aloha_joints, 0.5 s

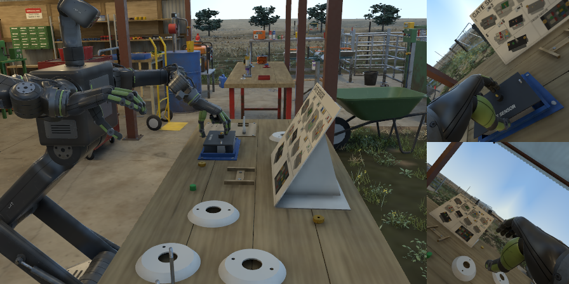R joints 56 140 -67 135 -136 -20 -120, 330 -400 245, 67 19 -71, 69 18 70, 70, tips 15 5 125, 21 89 126, 4 89 125, -12 90 122, -27 91 108. L joints 84 51 -88 129 42 -80 82, 465 151 66, 14 -3 -99, -99 1 -14, 72, tips 15 -3 125, 24 -90 126, 7 -90 125, -10 -40 66, -21 -39 60. Torso joints 307. Base. Camera 635 -1264 460, -12 95 -29, 99 12 -3
[1.474, 0.897, -1.528, 2.256, 0.733, -1.400, 1.423, 0.75, 0.015, -0.003, 0.125, 0.024, -0.090, 0.126, 0.007, -0.090, 0.125, -0.010, -0.040, 0.066, -0.021, -0.039, 0.060, 0.977, 2.447, -1.177, 2.355, -2.376, -0.354, -2.090, 0.72, 0.015, 0.005, 0.125, 0.021, 0.089, 0.126, 0.004, 0.089, 0.125, -0.012, 0.090, 0.122, -0.027, 0.091, 0.108, 0.307, 0.000, 0.000, 0.000]

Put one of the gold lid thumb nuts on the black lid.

[1.559, 0.578, -1.487, 2.171, 0.858, -1.613, 1.548, 0.43, 0.015, -0.016, 0.125, 0.023, -0.075, 0.126, 0.007, -0.073, 0.125, -0.010, -0.040, 0.066, -0.021, -0.040, 0.059, 0.978, 2.447, -1.179, 2.356, -2.376, -0.353, -2.091, 0.72, 0.015, 0.005, 0.124, 0.021, 0.089, 0.126, 0.004, 0.089, 0.125, -0.012, 0.090, 0.122, -0.028, 0.092, 0.108, 0.308, 0.000, 0.000, 0.000]
